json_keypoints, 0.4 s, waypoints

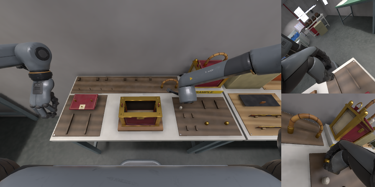R 502 -264 782, -1 0 -100, 77 -64 0, 11, tips 17 34 123, 25 62 125, 6 61 124, -13 40 64. L 352 371 969, 1 0 -100, 100 0 1, 33, tips 16 -22 124, 26 -71 125, 6 -71 124, -13 -40 67. Base. Head 0 55. Camera 122 0 1405, 57 0 -82, 0 -100 0
{"right": {"points": [503.1, -264.1, 901.6, 490.4, -254.6, 781.6, 514.0, -274.1, 781.5], "thumb": [17.1, 34.3, 122.6], "index": [24.9, 62.2, 124.5], "middle": [5.6, 60.6, 123.6], "ring": [-13.2, 40.3, 64.4]}, "left": {"points": [350.8, 371.2, 1089.0, 378.0, 370.9, 969.2, 325.2, 370.7, 968.8], "thumb": [16.4, -21.9, 123.7], "index": [25.7, -71.1, 125.2], "middle": [5.6, -71.3, 124.2], "ring": [-13.1, -40.3, 66.8]}, "base": [0.0, 0.0, 0.000], "head": [-0.001, 0.960]}

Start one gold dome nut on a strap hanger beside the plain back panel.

{"right": {"points": [503.3, -264.2, 901.6, 494.9, -258.0, 781.6, 510.3, -270.8, 781.6], "thumb": [18.1, 48.8, 117.7], "index": [23.9, 51.2, 121.0], "middle": [5.6, 51.9, 120.7], "ring": [-13.2, 40.3, 60.6]}, "left": {"points": [351.0, 371.2, 1088.9, 378.4, 371.0, 969.1, 325.2, 370.7, 968.7], "thumb": [16.3, -22.0, 123.7], "index": [25.4, -71.1, 125.2], "middle": [5.6, -71.4, 124.2], "ring": [-13.2, -40.2, 66.0]}, "head": [0.001, 0.960]}
